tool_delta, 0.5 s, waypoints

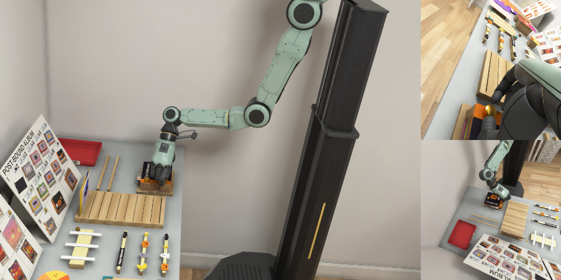R -58 1019 1579, -1 100 -3, -20 -3 -98, 13, tips 22 33 128, 23 79 131, 8 53 90, -14 48 80. Base. Camera 1071, 6 46 89, 99 -12 0

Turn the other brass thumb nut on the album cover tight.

R503502500500504405501i500500500m500500500r500500500 B500500500
